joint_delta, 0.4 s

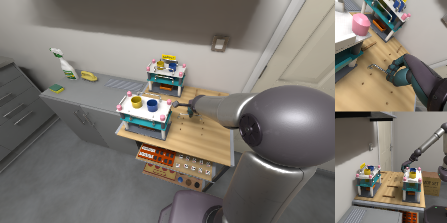R joints -33 18 -11 113 -25 12 36, 517 189 947, 3 0 -100, 98 19 3, 3, tips 15 38 125, 24 56 125, 6 56 126, -10 40 60, -21 40 54. Torso joints 633. Base. Camera 17 177 1517, 64 19 -75, 28 -96 0

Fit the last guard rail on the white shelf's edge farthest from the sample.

R532389557398561720437497t501512496i499494498m500494497r499502496l500501498
